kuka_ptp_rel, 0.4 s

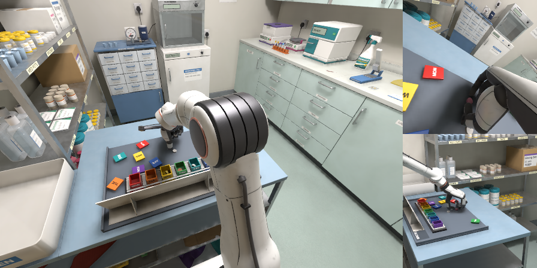R joints -5 19 104 -31 26 29, 711 47 11, 0 0 -100, 99 -17 0, 11, tips 24 43 155, 25 90 157, 9 61 105, -14 57 94, -30 55 85. Torso joints 395. Base. Camera 22 127 632, 72 -27 -64, -34 -94 0

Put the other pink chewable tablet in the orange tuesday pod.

GRIP(4.1)
SET_thumb({thumb_x -0.2, thumb_y 4.6, thumb_z -0.1})
SET_index({index_x 0.5, index_y -6.1, index_z 0.6})
